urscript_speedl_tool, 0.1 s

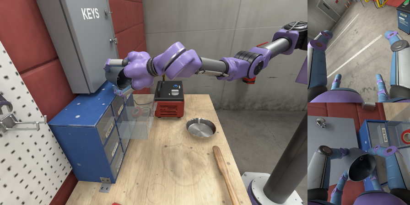R -149 214 568, -75 33 57, -24 67 -70, 85, tips 0 -52 179, 52 0 179, 0 53 179, -52 0 178. L 988 -35 -186, -5 50 -86, -100 -1 5, 195, tips 0 110 179, 110 0 179, 0 -110 179, -110 0 179. Camera 574, -4 52 85, 100 7 0

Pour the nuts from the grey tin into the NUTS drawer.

speedl(in_tool([-0.029, -0.012, -0.041, 0.84, -0.74, 0.02]), a=5) # right
rq_move(164) # right
set_thumb([0.000, 0.000, 0.000]) # right
set_index([0.000, 0.000, 0.000]) # right
set_middle([0.000, 0.000, 0.000]) # right
set_ring([0.000, 0.000, 0.000]) # right
speedl(in_tool([0.000, -0.001, 0.000, 0.00, 0.00, 0.00]), a=5) # left
rq_move(0) # left
set_thumb([0.000, 0.000, 0.000]) # left
set_index([0.000, 0.000, 0.000]) # left
set_middle([0.000, 0.000, 0.000]) # left
set_ring([0.000, 0.000, 0.000]) # left
